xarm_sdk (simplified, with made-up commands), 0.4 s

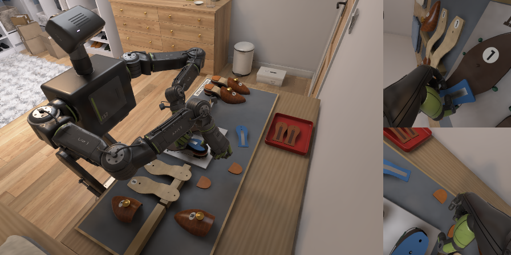R 540 51 98, -25 0 -97, 97 0 -25, 37, tips 15 11 113, 15 83 114, 6 44 74, -10 40 66, -21 39 59. L 411 80 59, 55 12 -83, -5 99 12, 7, tips 18 -31 104, 19 -61 104, 6 -45 64, -10 -43 57, -21 -42 51. Base. Camera 757 -474 775, -37 62 -69, 88 47 -5
right.set_servo_cartesian([540.5, 50.5, 97.9, -165.7, -0.3, 90.2])
right.set_gripper_position(331)
right.move_thumb(15.1, 10.9, 113.5)
right.move_index(15.5, 82.9, 114.2)
right.move_middle(6.4, 43.8, 73.9)
right.move_ring(-10.0, 39.9, 65.6)
right.move_little(-21.5, 39.2, 59.4)
left.set_servo_cartesian([411.1, 80.1, 58.6, 171.8, 33.3, 178.1])
left.set_gripper_position(64)
left.move_thumb(17.8, -30.8, 103.9)
left.move_index(18.7, -61.1, 103.7)
left.move_middle(6.0, -45.0, 64.1)
left.move_ring(-9.9, -42.8, 57.2)
left.move_little(-21.3, -41.8, 51.3)
base.move(0.0, 0.0, 0.0)

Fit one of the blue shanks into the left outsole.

right.set_gripper_position(330)
right.move_thumb(14.8, 11.5, 113.5)
right.move_index(15.4, 82.9, 114.1)
right.move_middle(6.4, 43.8, 74.0)
right.move_ring(-10.0, 39.9, 65.7)
right.move_little(-21.2, 39.2, 59.4)
left.set_servo_cartesian([411.4, 79.7, 51.6, 171.6, 33.2, 178.2])
left.set_gripper_position(0)
left.move_thumb(17.8, -38.2, 103.1)
left.move_index(18.9, -55.8, 103.9)
left.move_middle(6.0, -44.9, 63.0)
left.move_ring(-9.9, -42.8, 56.2)
left.move_little(-20.9, -41.9, 51.1)
